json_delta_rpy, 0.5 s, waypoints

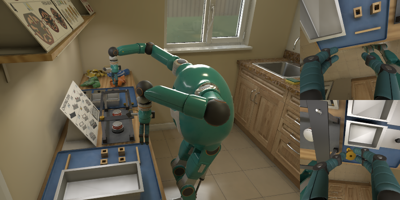R 489 -375 195, 1 1 -100, 18 -98 -1, 17, tips 0 -18 145, 12 15 146, -12 18 147. L 360 342 199, 0 1 -100, -25 -97 -1, 57, tips 0 38 145, 12 -37 147, -12 -37 147. Base. Camera 456 1148 775, -13 -89 -43, -99 15 -1

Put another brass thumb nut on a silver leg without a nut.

{"right": {"position": {"x": 59.8, "y": 49.4, "z": 41.4}, "rotation": {"roll": -0.6, "pitch": -0.2, "yaw": 38.6}, "grip": 0.02, "thumb": {"thumb_x": 0.0, "thumb_y": 6.4, "thumb_z": -2.2}, "index": {"index_x": 0.0, "index_y": -3.2, "index_z": -1.0}, "middle": {"middle_x": 0.0, "middle_y": -7.2, "middle_z": -2.1}}, "left": {"position": {"x": 0.0, "y": 0.1, "z": 0.2}, "grip": 0.46, "thumb": {"thumb_x": 0.0, "thumb_y": 0.2, "thumb_z": 0.0}, "index": {"index_x": 0.0, "index_y": -0.8, "index_z": 0.0}, "middle": {"middle_x": 0.0, "middle_y": -0.3, "middle_z": 0.0}}, "base": {"forward": 0.0, "left": 0.4, "turn_left": 0.0}}
